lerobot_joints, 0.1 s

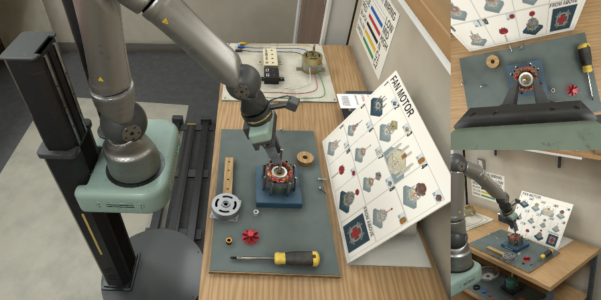R joints -35 -3 -42 138 -4 22 2, 427 -50 146, 39 -4 -92, -11 -99 0, 29. Torso joints 470. Base. Camera 342 -717 802, -5 72 -69, 100 5 -2
{"j1.pos": -34.9, "j2.pos": -2.9, "j3.pos": -41.7, "j4.pos": 137.6, "j5.pos": -3.7, "j6.pos": 21.6, "j7.pos": 2.4, "grip.pos": 27, "t1.pos": 469.8, "forward.pos": 0.0, "left.pos": 0.0, "turn_left.pos": 0.0}

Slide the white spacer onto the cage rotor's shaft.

{"j1.pos": -38.1, "j2.pos": -6.9, "j3.pos": -48.2, "j4.pos": 138.5, "j5.pos": -1.8, "j6.pos": 24.6, "j7.pos": -11.0, "grip.pos": 27, "t1.pos": 470.1, "forward.pos": 0.0, "left.pos": 0.1, "turn_left.pos": 0.0}
